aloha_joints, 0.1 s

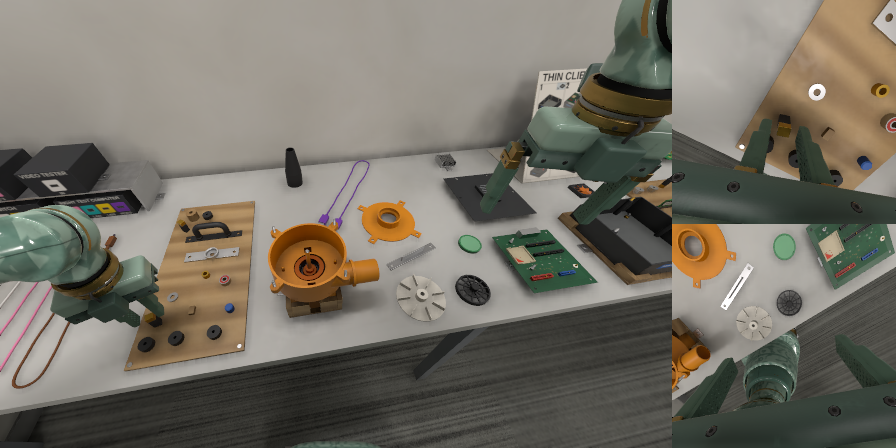R joints 133 60 -103 119 151 -118 109, 419 -267 1057, 0 0 -100, -17 -98 0, 110. L joints 94 81 -100 132 106 -94 109, 360 340 849, -1 0 -100, 48 -88 0, 28. Torso joints 258. Base. Head 0 48. Camera 179 0 1290, 67 0 -74, 0 -100 0
[1.643, 1.409, -1.740, 2.299, 1.857, -1.643, 1.908, 0.26, 2.323, 1.040, -1.790, 2.078, 2.638, -2.061, 1.894, 1.00, 0.258, 0.000, 0.000, 0.000, -0.001, 0.836]

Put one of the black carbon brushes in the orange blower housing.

[1.626, 1.404, -1.746, 2.293, 1.830, -1.620, 1.901, 0.26, 2.323, 1.040, -1.790, 2.078, 2.638, -2.061, 1.894, 1.00, 0.258, 0.000, 0.000, 0.000, -0.001, 0.836]
